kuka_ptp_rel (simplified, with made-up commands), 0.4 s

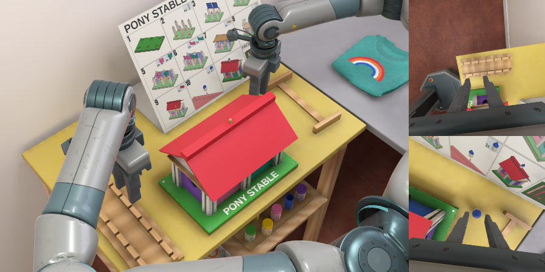R joints 80 36 -89 98 -99 86 -132, 620 -180 784, 0 0 -100, 25 -97 0, 42. L joints 109 60 -98 115 102 -93 -39, 525 340 974, 0 0 -100, 100 -7 0, 34. Torso joints 619. Base. Camera -26 666 1908, 45 -44 -78, -70 -71 0

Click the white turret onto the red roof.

R: PTP_REL {A1 -1.88, A2 -0.39, A3 -0.82, A4 -0.97, A5 -1.69, A6 -1.72, A7 -0.80}
